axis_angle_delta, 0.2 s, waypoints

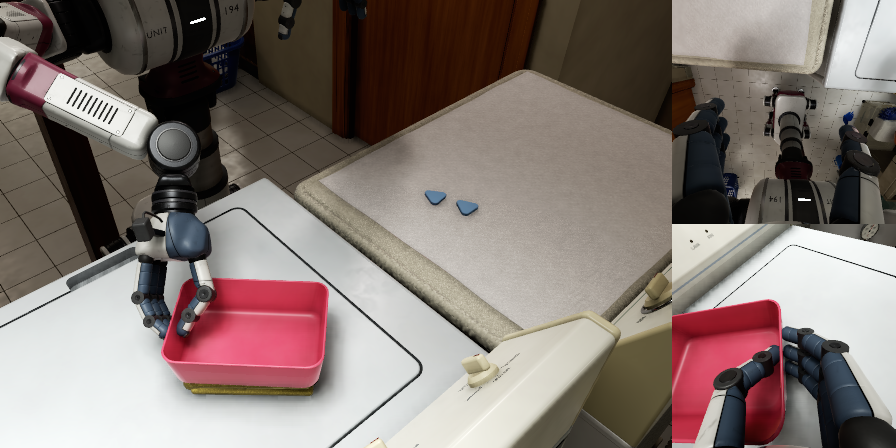R 702 -379 1114, 62 -47 -63, -68 -72 -13, 0, tips 0 -10 144, 23 6 146, 0 5 146, -23 5 146. L 453 80 1319, 0 0 -100, 0 -100 0, 126, tips 0 76 145, 23 -74 147, 0 -74 147, -23 -74 147. Camera 1205 -544 1738, -55 49 -67, 66 75 1

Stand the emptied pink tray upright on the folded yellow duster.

right position: 0.0 0.0 0.2; rotation: -0.05 -0.98 -0.17 0.2; gripper: 0.1; thumb: 0.0 -0.2 0.0; index: 0.0 0.3 0.0; middle: 0.0 0.2 0.0; ring: 0.0 0.2 0.0
left position: 0.0 0.0 0.0
